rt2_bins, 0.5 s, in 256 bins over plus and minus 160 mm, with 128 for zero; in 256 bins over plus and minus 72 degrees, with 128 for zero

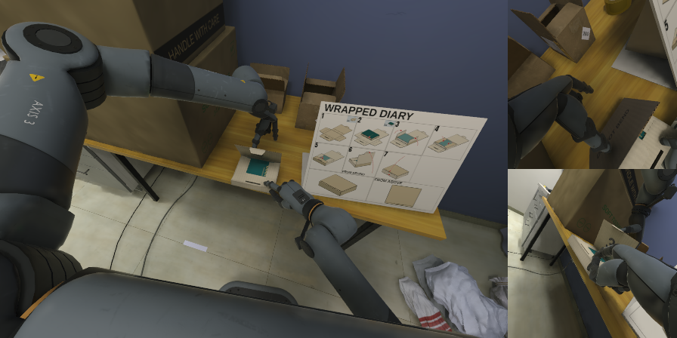R 437 -25 758, 35 31 -89, 65 60 47, 0, tips 35 77 94, 30 110 121, 6 41 64, -13 38 59. L 607 47 848, -34 5 -94, -82 48 32, 70, tips 17 12 122, 29 -105 124, 6 -44 75, -13 -41 67. Base. Head 9 53. Camera 122 11 1330, 59 9 -80, 15 -99 0

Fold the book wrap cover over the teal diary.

0 127 128 129 128 128 128 255 128 128 128 128 128 128 128 128 128 128 128 128 104 131 97 133 163 129 68 128 128 127 128 128 128 128 128 128 128 128 128 128 128 128 128 128
